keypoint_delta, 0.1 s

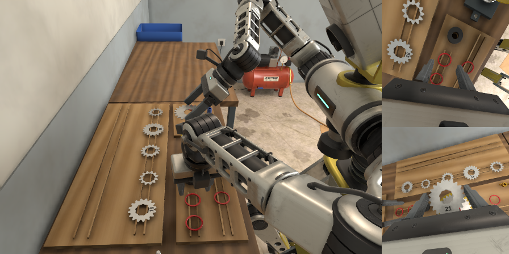R 1 374 638, -68 73 -3, -4 0 100, 86. L 15 478 434, -5 97 24, 98 0 22, 55. Base. Camera 554, 1 57 82, 100 -1 0

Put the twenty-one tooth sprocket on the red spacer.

R531503508500500510502500493 L500500500500500500500499500 B500500500
